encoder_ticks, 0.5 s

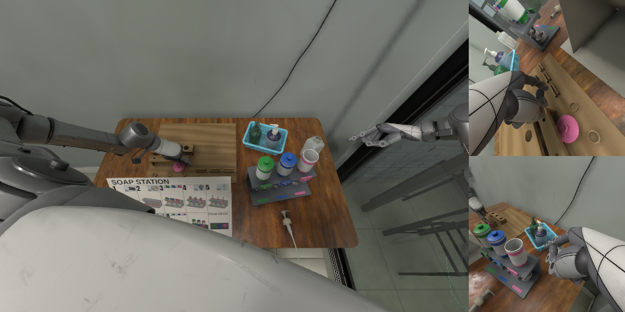R joints 35 44 -21 84 93 -84 -9, 618 -262 301, -47 33 -82, 68 73 -10, 0, tips 27 85 103, 30 114 134, 5 43 70, -11 40 63. L joints 22 78 -78 90 -36 15 66, 425 437 99, 12 16 -98, -36 93 10, 0, tips 27 -86 102, 31 -119 131, 5 -44 70, -10 -41 64. Torso joints 912. Base. Head 22 58. Camera 119 27 846, 49 20 -85, 37 -93 0
2451,2551,1811,3009,3106,1095,1944,0,27,85,103,30,114,134,5,43,70,-11,40,63,2296,2935,1155,3074,1636,2220,2797,0,27,-86,102,31,-119,131,5,-44,70,-10,-41,64,912,0,0,2048,2297,2709

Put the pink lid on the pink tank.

2451,2551,1811,3009,3105,1095,1944,0,27,86,102,31,118,132,6,43,70,-11,40,64,2240,2925,1213,3080,1659,2219,2744,0,27,-85,103,31,-119,130,6,-43,69,-10,-41,64,912,0,0,2048,2296,2709
